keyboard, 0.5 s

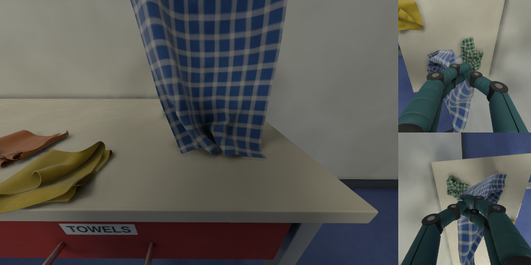R 140 -269 324, -1 91 41, 0 41 -91, 0, tips 0 -5 146, 12 6 149, -12 -2 146. L -118 -268 328, 0 91 41, 1 -41 91, 0, tips 0 6 146, 12 2 145, -12 -6 148. Base. Head 0 26. Camera 976, 0 44 90, 100 0 0

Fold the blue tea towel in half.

R> d1 r55 s12 i4 L> a1 r55 s11 i4
